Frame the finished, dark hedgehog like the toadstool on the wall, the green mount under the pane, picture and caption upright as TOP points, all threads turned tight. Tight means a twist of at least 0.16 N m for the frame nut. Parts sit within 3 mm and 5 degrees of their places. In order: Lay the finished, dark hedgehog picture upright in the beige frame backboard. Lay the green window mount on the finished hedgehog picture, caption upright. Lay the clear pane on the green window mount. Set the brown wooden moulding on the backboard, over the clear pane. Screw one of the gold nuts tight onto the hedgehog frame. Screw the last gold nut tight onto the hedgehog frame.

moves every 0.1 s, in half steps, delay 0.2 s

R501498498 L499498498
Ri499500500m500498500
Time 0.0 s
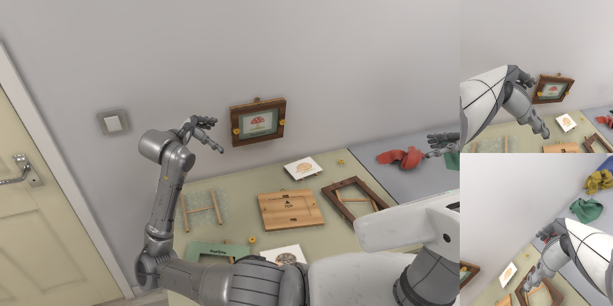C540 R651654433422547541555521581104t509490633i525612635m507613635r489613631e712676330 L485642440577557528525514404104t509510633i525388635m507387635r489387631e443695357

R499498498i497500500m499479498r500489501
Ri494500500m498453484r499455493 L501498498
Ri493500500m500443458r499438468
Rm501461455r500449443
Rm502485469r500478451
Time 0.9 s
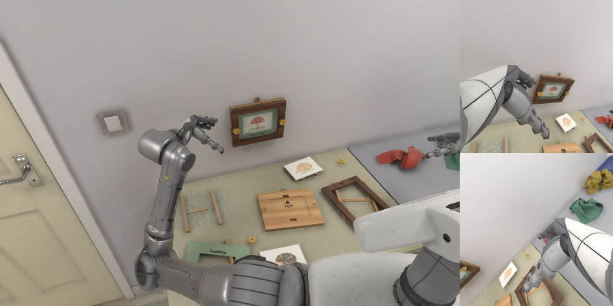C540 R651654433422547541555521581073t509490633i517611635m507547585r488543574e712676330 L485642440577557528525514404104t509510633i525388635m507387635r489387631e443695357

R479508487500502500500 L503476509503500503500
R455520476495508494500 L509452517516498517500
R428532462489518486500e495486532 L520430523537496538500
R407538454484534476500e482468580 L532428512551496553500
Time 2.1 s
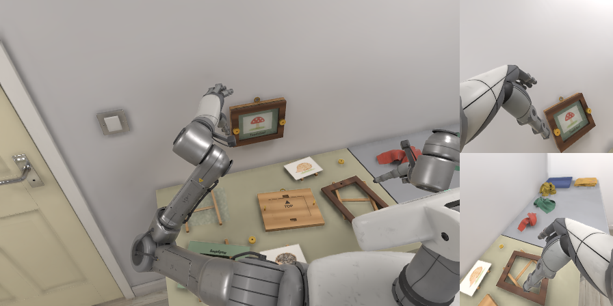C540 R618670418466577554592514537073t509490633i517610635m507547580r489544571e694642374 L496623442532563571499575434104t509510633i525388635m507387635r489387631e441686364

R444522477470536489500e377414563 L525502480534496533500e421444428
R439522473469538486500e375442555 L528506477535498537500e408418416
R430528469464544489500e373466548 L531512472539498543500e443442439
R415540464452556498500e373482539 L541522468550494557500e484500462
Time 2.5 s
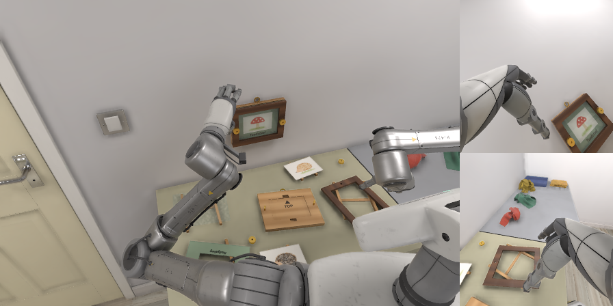C540 R609675413486588546599510512073t509490633i517610635m507547580r489544571e672616388 L499622440516550585482586453104t509510633i525388635m507387635r489387631e434683356

R401548460445566509500e380494531 L547534468559490570500e512550472
R396550458444570514500e399506522 L544542471562488573500e529580467
R396552457446570521500e430532517 L538544472564488571500e537594453
R397552455449572531500e472574517 L533546472564488573500e562622439
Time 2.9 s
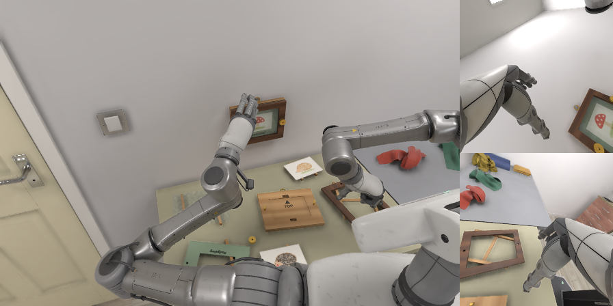C540 R592683404503599517595503468073t509490633i517610635m507547580r489544571e644611397 L506626434495518598446582483104t509510633i525388635m507387635r489387631e428681346

R407550456458568537500 L527548479559488570500e614658434
R425542463468556536500 L518546489549490560500e664670440
R437538467477548535500e539596501 L508546494539490551500e679642453
R514494502504492495500e494494500 L504504499499500502500
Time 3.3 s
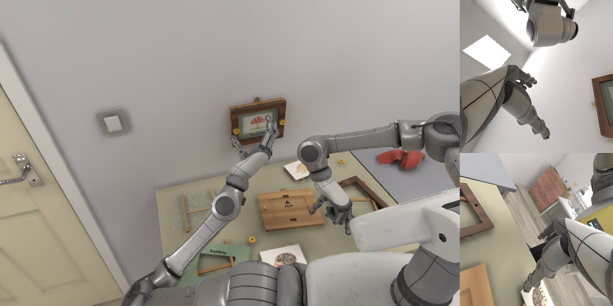C540 R569695393485597483566497425073t509490633i517610635m507547580r489544571e635623401 L513633427490466593411544507104t509510633i525388635m507387635r489387631e442707334

Re479454500
R511484505506490495500
L503504503498500499500
R502496501
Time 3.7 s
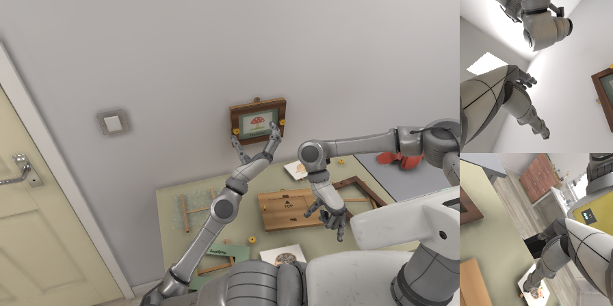C540 R566696392481596481561496421073t509490633i517610635m507547580r489544571e636626401 L513633427492459591407536508104t509510633i525388635m507387635r489387631e446710332

L503496497500500500500
hold
hold
hold
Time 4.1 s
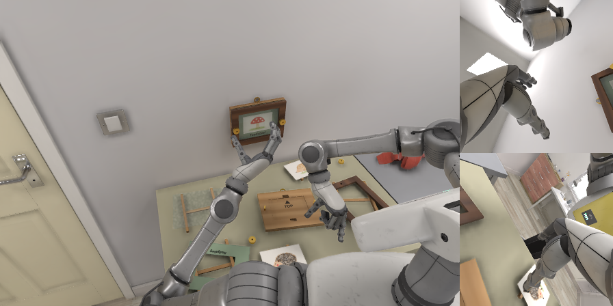C540 R567696392480596481561497421073t509490633i517610635m507547580r489544571e636627401 L514634427492459591407536508104t509510633i525388635m507387635r489387631e446710332

Le502498499
Le489488501
Le476476503
Le461460505
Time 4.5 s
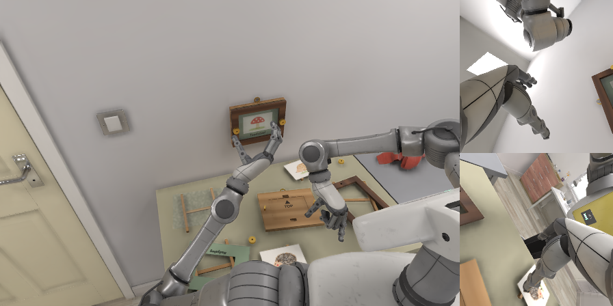C540 R567696392480596481561497421073t509490633i517610635m507547580r489544571e636626401 L514634427492459591407536508104t509510633i525388635m507387635r489387631e445709332

Le448438507
Le438420511
Le437408517
Le444404519
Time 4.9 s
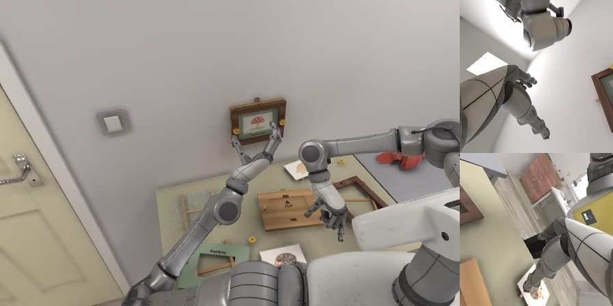C540 R566696392480596481561497421073t509490633i517610635m507547580r489544571e636626401 L514634427491459591407536507104t509510633i525388635m507387635r489387631e436700333

Le467434513
hold
hold
R499500498 L501498498
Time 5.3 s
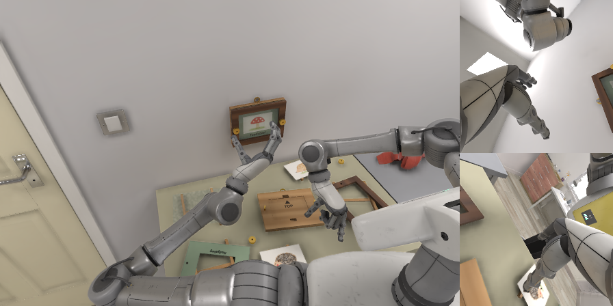C540 R566696392480596481561497421073t509490633i517610635m507547580r489544571e636626401 L514634427492459591407536508104t509510633i525388635m507387635r489387631e425682336

R488502492499502502500 L492494506495496496500
R472506483496508505500 L480490517490492493500e497490510
R448516470491522516500 L464498531481486488500e490474512
R427524459488536528500 L446512540470478483500e486462511
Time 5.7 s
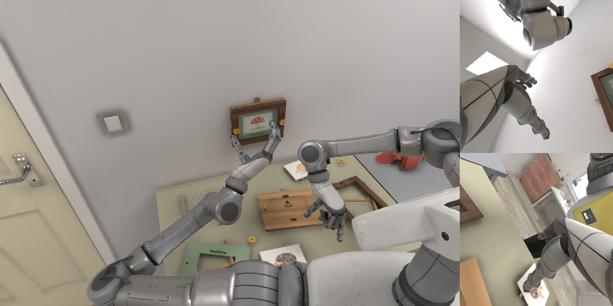C540 R565696391480596481561497421073t509490633i517610635m507547580r489544571e635627401 L513633428490461592407537506104t509510633i525388635m507387635r489387631e425681336

R414528451483546535500 L439524542462474480500e484456510
R411532448482550539500 L436532539458472479500e486454511
R427540457483544535500 L435540531459470477500e487458509
R452544471488534528500 L435544522459470477500e489462507
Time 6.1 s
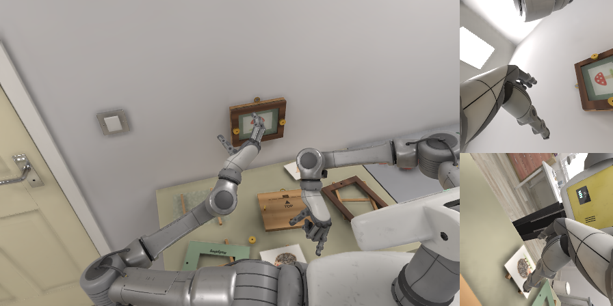C540 R549701383459589480541498409073t509490633i517610635m507547580r489544571e637639401 L501636437474483595413547484104t509510633i525388635m507387635r489387631e422673338

R477538485492520519500 L437546515459470477500e491464508
R496528493 L439550507459470477500
R501516496 L444552500459470477500
L446552492459470477500
